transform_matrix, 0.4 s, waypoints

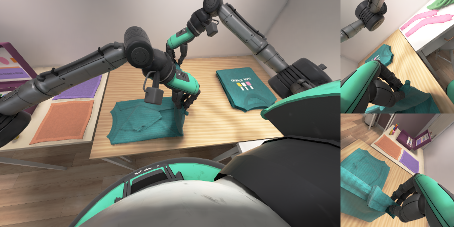R 495 -202 259, 0 3 -100, 31 95 3, 4, tips 15 33 125, 23 52 126, 4 51 127, -12 48 122, -27 49 110. L 278 -148 261, 1 -2 -100, 20 98 -2, 3, tips 15 -34 125, 20 -52 126, 5 -51 126, -13 -48 122, -28 -49 109. Base. Head -20 56. Camera 85 -25 573, 49 -19 -85, -34 -94 1
right matrix: -0.951 0.310 0.003 0.495 0.310 0.950 0.027 -0.202 0.005 0.026 -1.000 0.259; gripper: 0.004; thumb: 0.015 0.033 0.125; index: 0.023 0.052 0.126; middle: 0.004 0.051 0.127; ring: -0.012 0.048 0.122; little: -0.027 0.049 0.110
left matrix: -0.980 0.201 0.014 0.278 0.201 0.980 -0.019 -0.148 -0.017 -0.016 -1.000 0.261; gripper: 0.003; thumb: 0.015 -0.034 0.125; index: 0.020 -0.052 0.126; middle: 0.005 -0.051 0.126; ring: -0.013 -0.048 0.122; little: -0.028 -0.049 0.109
base: 0.000 0.000 0.000
head: -0.349 0.978

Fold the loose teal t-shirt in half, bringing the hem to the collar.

right matrix: -0.948 0.317 0.000 0.475 0.317 0.948 0.025 -0.258 0.008 0.024 -1.000 0.259; gripper: 0.000; thumb: 0.018 0.058 0.115; index: 0.020 0.039 0.120; middle: 0.005 0.042 0.122; little: -0.027 0.050 0.110
left matrix: -0.978 0.208 0.014 0.264 0.207 0.978 -0.025 -0.186 -0.019 -0.022 -1.000 0.261; gripper: 0.000; thumb: 0.017 -0.060 0.116; index: 0.020 -0.038 0.120; middle: 0.005 -0.044 0.122; ring: -0.012 -0.047 0.122
base: 0.002 0.018 0.074
